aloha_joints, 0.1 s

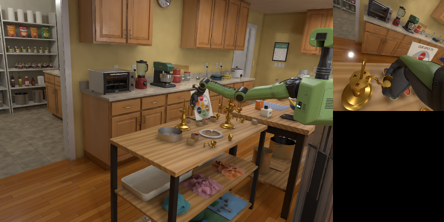R joints 60 44 38 -75 51, 579 -665 189, 15 5 -99, 13 -99 -3, 29, tips 14 23 124, 23 67 125, 6 68 125, -10 43 56. Torso joints 754. Base. Camera 982 1191 640, -10 -96 -26, -99 9 5
[1.041, 0.768, 0.669, -1.310, 0.896, 0.30, 0.014, 0.023, 0.124, 0.023, 0.067, 0.125, 0.006, 0.068, 0.125, -0.010, 0.043, 0.056, 0.754, 0.000, 0.000, 0.000]

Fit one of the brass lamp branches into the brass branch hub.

[0.993, 0.768, 0.734, -1.337, 0.942, 0.15, 0.016, 0.036, 0.121, 0.023, 0.060, 0.123, 0.006, 0.061, 0.123, -0.010, 0.042, 0.056, 0.754, 0.000, 0.000, 0.000]
